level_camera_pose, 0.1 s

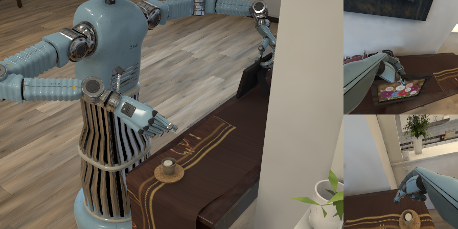R -29 680 1038, 58 64 50, 65 0 -76, 13, tips 17 63 127, 16 116 128, 7 69 82, -9 63 72, -20 61 62. L 357 720 1551, -63 69 -34, -68 -29 68, 10, tips 16 -74 127, 25 -101 127, 7 -101 127, -11 -101 122, -28 -100 106. Camera 875, -1 53 85, 100 2 0
R493670510558564550565500424013t500500500i500500500m500500500r500500500l500500500 L589680638437569466432471568010t500500500i500500500m500500500r500500500l500500500

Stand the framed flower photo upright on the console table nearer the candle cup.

R493670509558564550565500424014t500499500m500500501r500500499 L586678629437569465432471568000t502485492i499511497m500505499r500502500l500502500
